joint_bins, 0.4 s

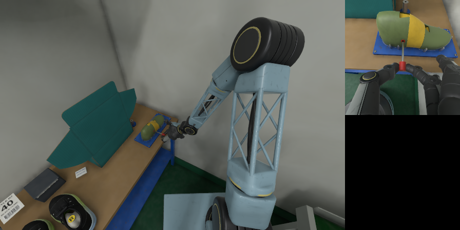R joints 9 32 23 137 124 25 -84, 574 243 61, 33 58 -75, 87 -49 0, 10, tips 0 -18 175, 30 95 176, 0 15 177, -30 97 176. Torso joints 517. Base. Camera 21 201 811, 71 -2 -71, -2 -100 0

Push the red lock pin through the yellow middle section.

124 129 128 125 131 126 128 0 128 128 128 128 128 128 128 128 128 128 128 128 128 128 128 128
